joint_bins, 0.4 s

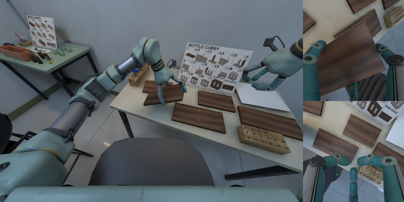R joints 90 73 -56 111 -136 134 -81, 442 -416 279, 30 6 -95, -33 -93 -16, 20, tips 0 -18 132, 16 9 133, -15 9 133. L joints 75 7 -59 83 -126 110 -72, 491 -111 174, -15 -51 -85, -27 -80 53, 129, tips 0 64 151, 67 -37 147, -68 -37 147. Torso joints 255. Base. Head 0 49. Camera 104 -2 547, 66 0 -76, 0 -100 0

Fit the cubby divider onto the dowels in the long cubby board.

128 128 128 128 128 128 128 36 128 128 128 128 128 128 128 128 128 112 114 156 129 138 108 140 205 128 129 128 127 128 128 129 128 128 128 128 128 128 128 128
